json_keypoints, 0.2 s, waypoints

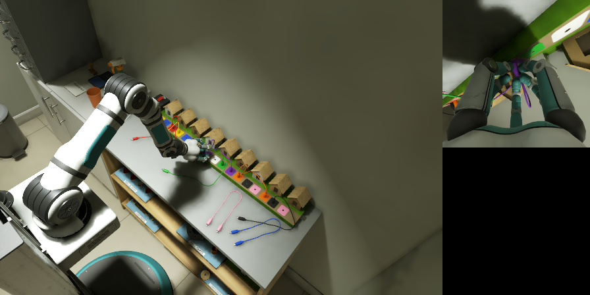R 704 27 54, 75 -17 -63, 64 -5 77, 16, tips 0 -21 147, 19 -6 146, 9 11 143, -8 11 143, -19 -6 147. Base. Camera 17 -603 1203, 51 39 -77, 66 -75 6
{"arm": {"points": [613.4, 47.0, 130.1, 692.4, 27.5, 40.2, 715.4, 25.5, 68.0], "thumb": [0.0, -20.7, 146.8], "index": [19.0, -6.2, 146.5], "middle": [8.9, 10.5, 142.8], "ring": [-8.0, 11.0, 142.7], "little": [-19.2, -6.2, 146.6]}, "base": [0.0, 0.0, 0.000]}

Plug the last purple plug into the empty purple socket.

{"arm": {"points": [612.9, 47.4, 131.5, 689.3, 27.7, 38.1, 718.5, 25.4, 74.0], "thumb": [0.0, -21.8, 146.9], "index": [20.4, -6.9, 146.7], "middle": [12.3, 17.5, 146.2], "ring": [-10.6, 18.7, 144.9], "little": [-21.1, -6.4, 146.8]}, "base": [-0.3, 0.0, 0.000]}
